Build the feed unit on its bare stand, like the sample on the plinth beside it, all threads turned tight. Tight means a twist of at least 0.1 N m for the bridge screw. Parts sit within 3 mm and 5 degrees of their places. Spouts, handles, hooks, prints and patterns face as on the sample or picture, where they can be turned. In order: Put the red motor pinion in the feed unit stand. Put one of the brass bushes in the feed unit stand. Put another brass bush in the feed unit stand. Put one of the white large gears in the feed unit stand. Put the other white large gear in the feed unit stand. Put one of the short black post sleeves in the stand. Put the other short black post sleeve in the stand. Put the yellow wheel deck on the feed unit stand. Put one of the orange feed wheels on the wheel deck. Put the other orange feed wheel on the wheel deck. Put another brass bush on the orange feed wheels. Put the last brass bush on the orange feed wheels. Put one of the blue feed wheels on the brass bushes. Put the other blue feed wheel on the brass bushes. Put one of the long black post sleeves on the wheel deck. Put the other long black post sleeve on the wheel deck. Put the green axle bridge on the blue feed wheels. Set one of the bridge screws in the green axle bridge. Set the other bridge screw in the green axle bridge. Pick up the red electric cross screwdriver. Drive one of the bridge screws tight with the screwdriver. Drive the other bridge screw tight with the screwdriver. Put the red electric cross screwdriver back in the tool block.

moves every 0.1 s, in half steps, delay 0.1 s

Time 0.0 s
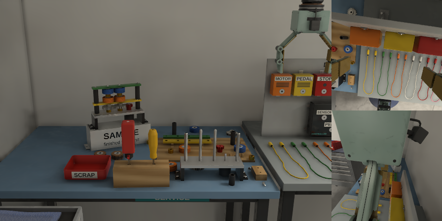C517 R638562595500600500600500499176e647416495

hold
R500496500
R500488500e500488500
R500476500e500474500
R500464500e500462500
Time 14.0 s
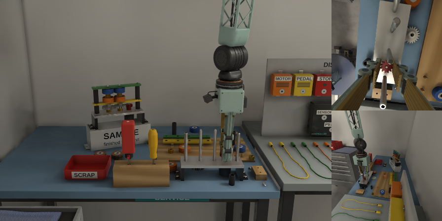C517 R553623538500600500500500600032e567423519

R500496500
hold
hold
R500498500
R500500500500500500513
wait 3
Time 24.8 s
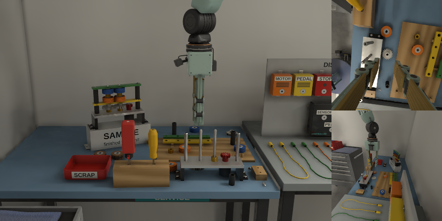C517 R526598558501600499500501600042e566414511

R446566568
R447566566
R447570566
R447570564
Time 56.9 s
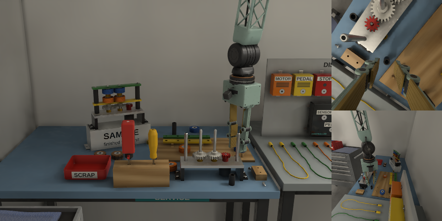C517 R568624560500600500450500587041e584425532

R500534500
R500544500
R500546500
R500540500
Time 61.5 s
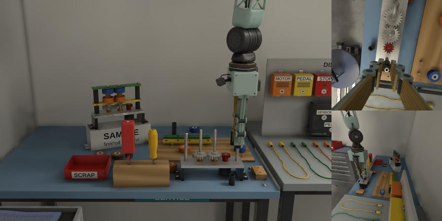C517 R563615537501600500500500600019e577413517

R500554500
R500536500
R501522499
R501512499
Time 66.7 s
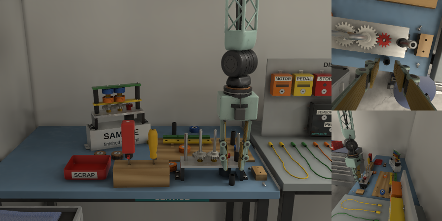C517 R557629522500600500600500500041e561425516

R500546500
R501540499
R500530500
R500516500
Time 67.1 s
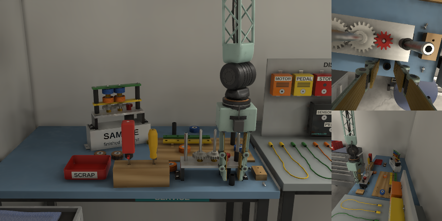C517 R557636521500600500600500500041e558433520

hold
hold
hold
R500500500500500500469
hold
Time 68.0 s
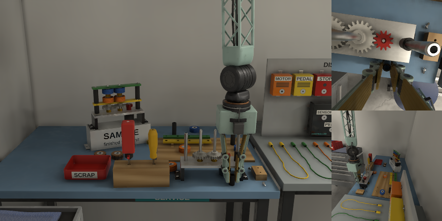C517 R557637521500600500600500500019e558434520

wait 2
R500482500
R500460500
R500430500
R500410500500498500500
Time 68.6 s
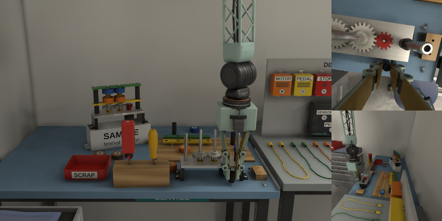C517 R557631521500600501600500500019e561426516

R496398501499492499500
R487396504499486499500
R479406509497476497500
R473418512499468499500
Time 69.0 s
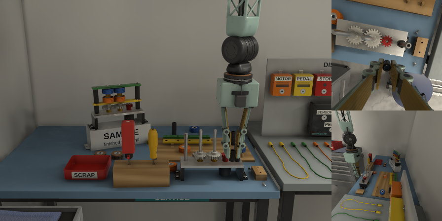C517 R555609522499600501600501508019e569406505

R469436513499464499500
R467450512499464499500
R466460513500464500500
R469468513500464500500
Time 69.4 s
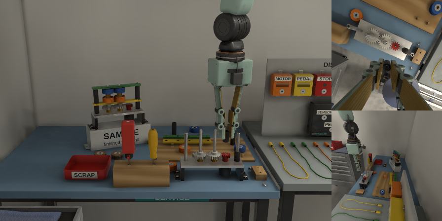C517 R548595525500600500594500534019e572398497

R468474516499464501500
R469478513499466501500
R469482513501466501500
R469486513501464501500
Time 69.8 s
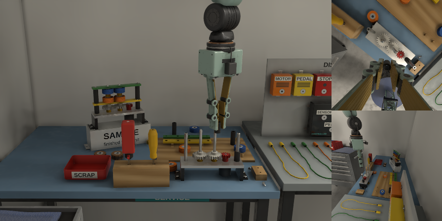C517 R541590528500600500582500558019e572396495

R469488513500464500500
R469490513500464500500
R467492512501466501500
R470494512501466501500
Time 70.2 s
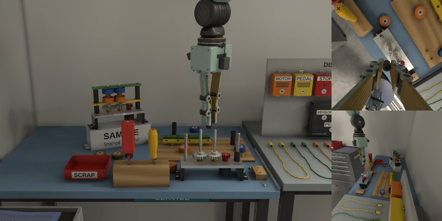C517 R534587531501600500563500578019e570397493

R469498513501464501500
R469500513499464501500
R469502513499466501500
R470504512501466501500
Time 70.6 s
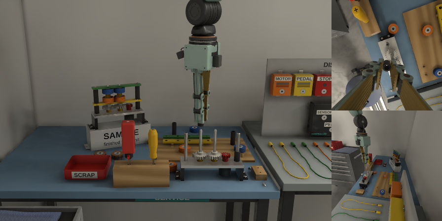C517 R528587534501600499540500592019e567399494

R469506513503464503500
R470510512501464501500
R471516513500468500500
R474520511501472501500
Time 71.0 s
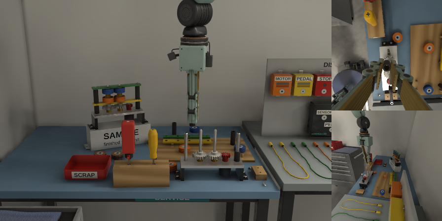C517 R521589536500600500514500599019e563403495

R481522509501480501500
R490520504501488501500
R496512501500494503500
hold
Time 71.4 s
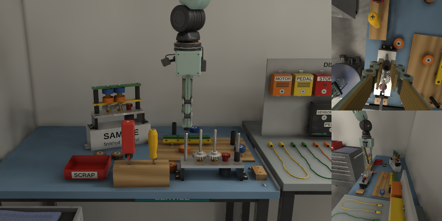C517 R517593538500600500500500600019e561406497

hold
R500500500
R500502500
R500508500
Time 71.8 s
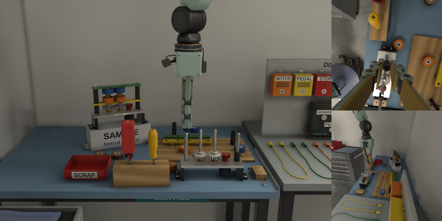C517 R517593538499600500500500600019e561406497

R500514500501500499500
R500520500
R500526500
R499546501
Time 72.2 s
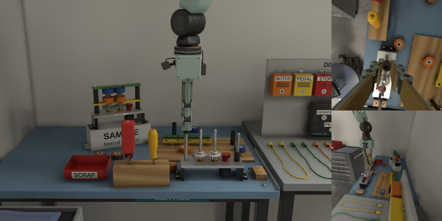C517 R517597538500600500500500600019e559409498

R500566500
R500580500
R500580500
R500568500
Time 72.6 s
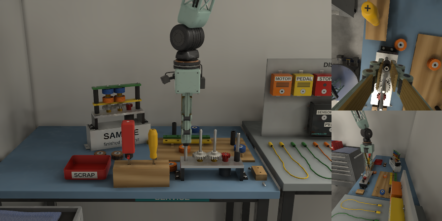C517 R517611538501600500500500600019e552421504

R500554500
R500536500
R500524500
R500510500
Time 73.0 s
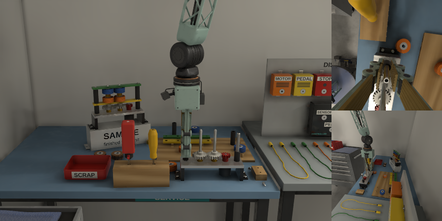C517 R517622538500600500500500600019e549428507

hold
R500508500
hold
R500508500500500500514
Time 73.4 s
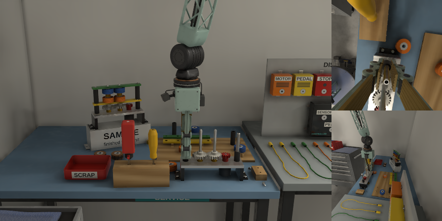C517 R517622538500600500500500600019e549428507

hold
hold
hold
R501494499
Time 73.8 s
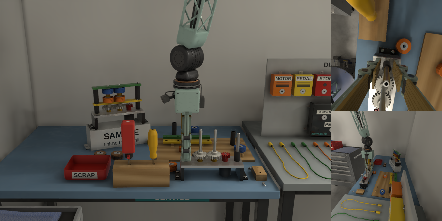C517 R517623538500600500500500600033e549429508

R500482500
R500464500
R500436500
R500412500
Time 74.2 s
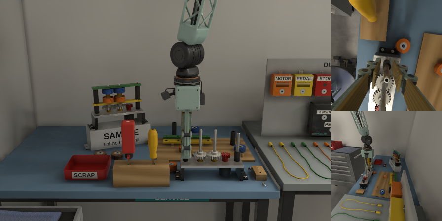C517 R517615538500600501500499600033e552422505

R500400500
R500404506499500499509
R503434533
R505466564
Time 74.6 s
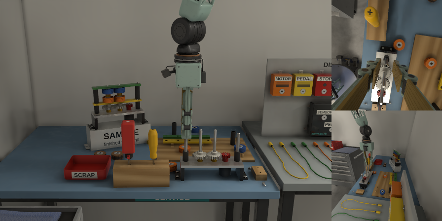C517 R517597539500600501500499600034e560409499

R507502589
R509522596
R507534598
R507540598
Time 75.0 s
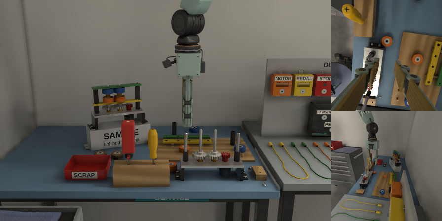C517 R519598557501600499500501600042e563417510

R507542595
R509542596
R507544595
R507546595
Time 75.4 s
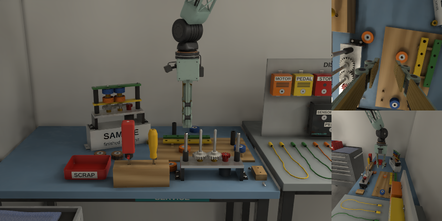C517 R521606578501600498500502600042e565431523

R507548592
R509548591
R508548584
R506544574
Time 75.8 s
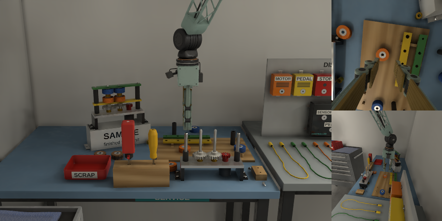C517 R522616597501600498500502600042e567446534

R504534554
R502524534
R501514516
hold
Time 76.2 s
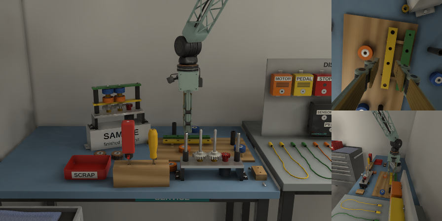C517 R523622607501600499500501600042e568454539

hold
hold
R500518500
R500534500
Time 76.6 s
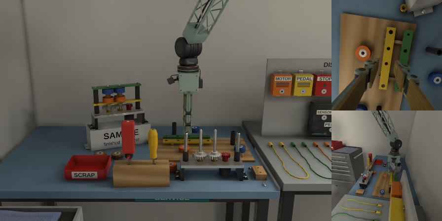C517 R523623608500600500500500600042e567454539

R500552500
R500556500
R500548500501500501500
R500532500
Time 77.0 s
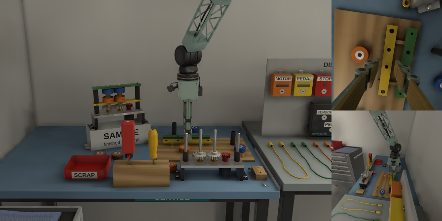C517 R523634608501600500500500600042e566463541

R500514500
R501504501
hold
R500500500
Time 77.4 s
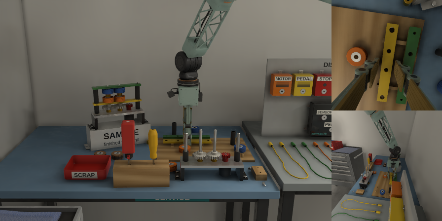C517 R523637608500600500500500600042e566464542

hold
R499500499500500500475
hold
R500500500
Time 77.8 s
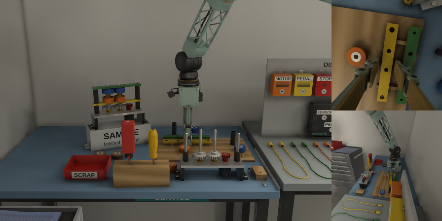C517 R523637607500600500500500600042e566464542

hold
hold
hold
hold
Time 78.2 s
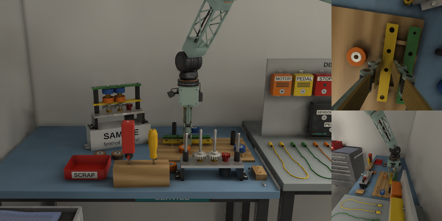C517 R523637608500600500500500600027e566464542

hold
R500484500
R500464497
R505438485
R509424466
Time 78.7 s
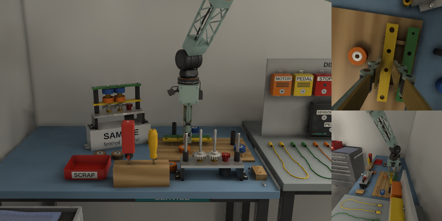C517 R523630606500600501500499600027e567457540

R513422447
R517428431
R518438423
R519440418
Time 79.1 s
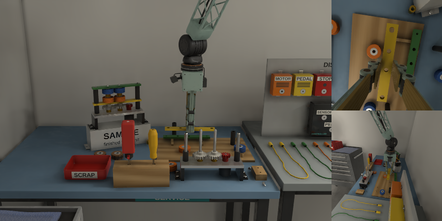C517 R526616595499600502500498600027e569437530

R519444416
R521448414
R522450413
R521454411
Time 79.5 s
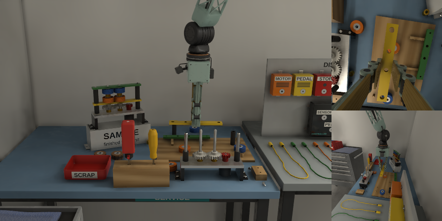C517 R531604577499600502500498600027e571420519

R522458410
R521460409
R524464406
R522470407
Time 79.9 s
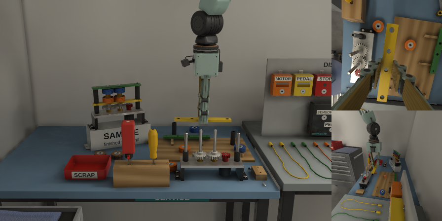C517 R535595557499600502500498600027e573406508

R521484411
R519498421
R511514448
R506520475
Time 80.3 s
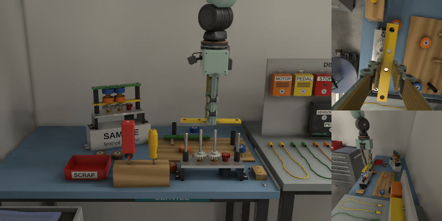C517 R540592539499600502500498600027e573400500

R502518493
hold
hold
hold
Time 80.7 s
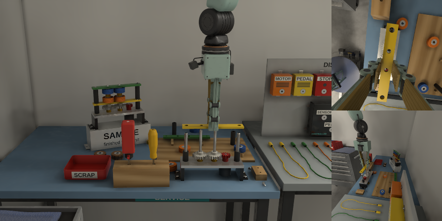C517 R540595537500600500500500600027e572402502

R500506500
R500514500
R501518501
R500518500
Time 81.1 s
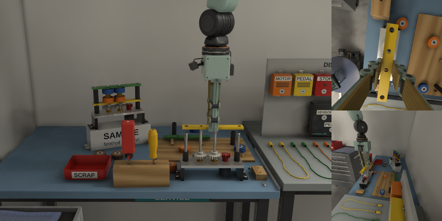C517 R540597538500600500500500600027e571404503

R500518500
R500518500
R500520500
R500528500
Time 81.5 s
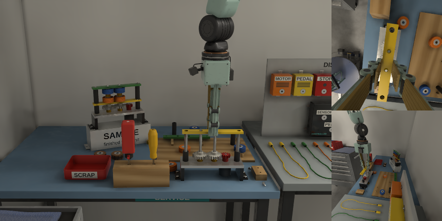C517 R540601538500600500500500600027e569407505

R500546500
R500562500
R499556501
R500544500
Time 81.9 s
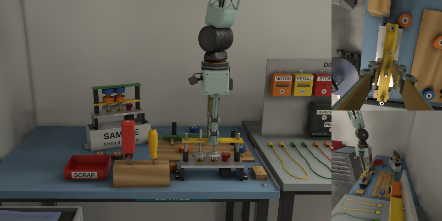C517 R540611538501600500500500600027e564416510

R501530499
R500522500
R500510500
hold
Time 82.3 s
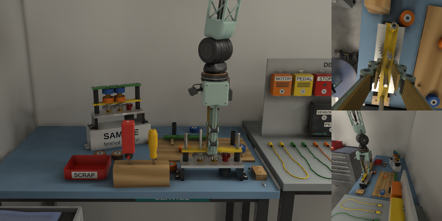C517 R540617538500600500500500600027e562419512

hold
hold
R500504500500500500513
hold
hold
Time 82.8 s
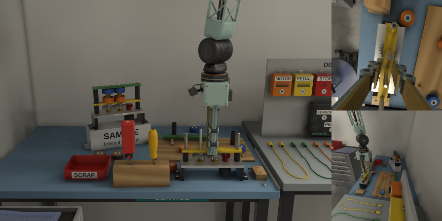C517 R540618538500600500500500600040e562420512

hold
R501496499
R500482500
R500462500
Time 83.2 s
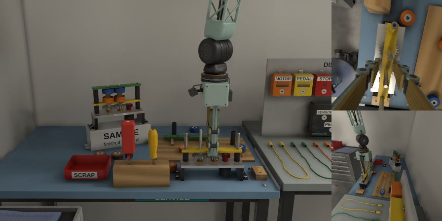C517 R540616538500600500500500600040e563418512

R500432500
R500410500
R499398501
R497402508499500499529
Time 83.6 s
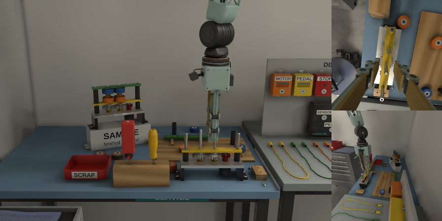C517 R540598538499600501500499600040e570404503

R485432539
R473466570
R464508587
R462536588
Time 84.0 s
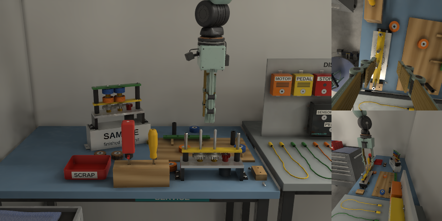C517 R534591552501600499500501600069e573403504

R464552587
R465560585
R467564581
R467568578
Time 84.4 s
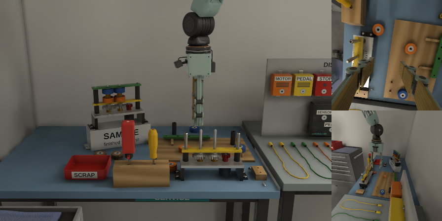C517 R528601568501600498500502600069e568419517

R470572576
R471574571
R474574563
R479570553
